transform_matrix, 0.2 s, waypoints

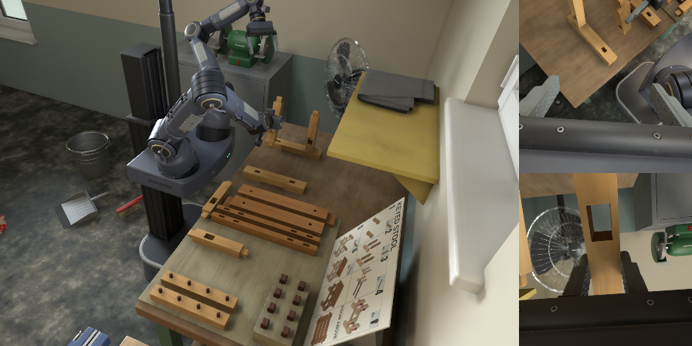R 341 173 188, 0 94 -35, -100 0 0, 34. L 193 386 377, 43 -44 -79, -71 -71 0, 110. Base. Camera 734 -1076 928, -26 74 -62, 92 38 5
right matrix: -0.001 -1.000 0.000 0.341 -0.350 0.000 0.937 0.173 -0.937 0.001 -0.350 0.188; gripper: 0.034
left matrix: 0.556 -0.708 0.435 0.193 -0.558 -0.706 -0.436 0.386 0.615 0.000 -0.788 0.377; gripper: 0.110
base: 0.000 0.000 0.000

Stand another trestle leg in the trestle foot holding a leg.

right matrix: -0.008 -1.000 0.005 0.341 -0.347 0.007 0.938 0.172 -0.938 0.006 -0.347 0.188; gripper: 0.000
left matrix: 0.562 -0.705 0.434 0.193 -0.555 -0.710 -0.434 0.385 0.614 0.003 -0.790 0.377
base: 0.000 0.001 0.000
